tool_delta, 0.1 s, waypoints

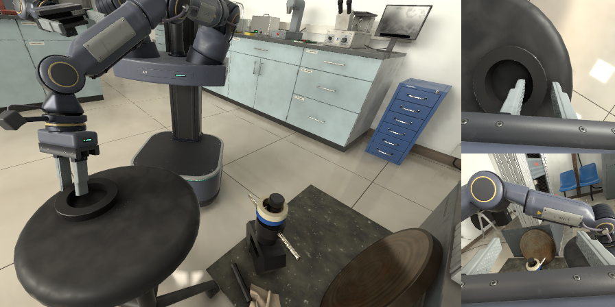R -378 33 627, 88 7 -47, -48 21 -85, 110. L -307 322 328, 3 94 -35, -92 16 35, 38. Camera 900, 4 54 84, 100 -8 0

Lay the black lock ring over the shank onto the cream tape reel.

R500500500500500500500 L500499502500501501462
